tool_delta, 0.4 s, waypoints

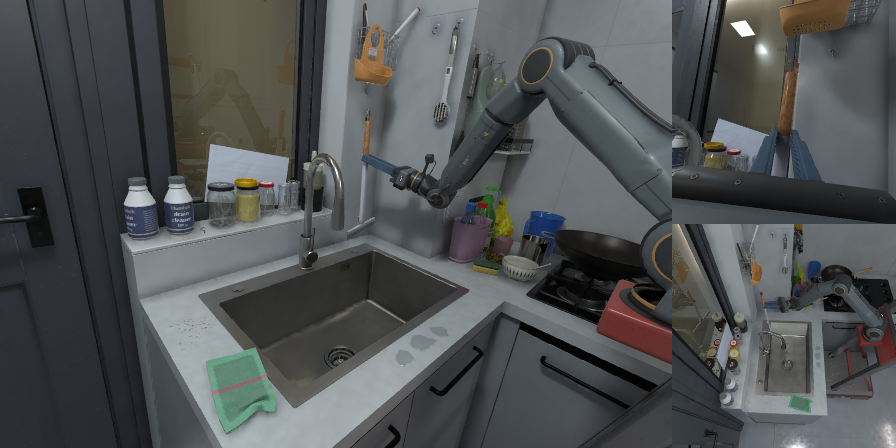R 119 135 1096, -84 -27 47, 48 5 88, 24. Camera 720, 3 33 94, 100 -8 0

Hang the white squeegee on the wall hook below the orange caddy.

R555562550472510484476
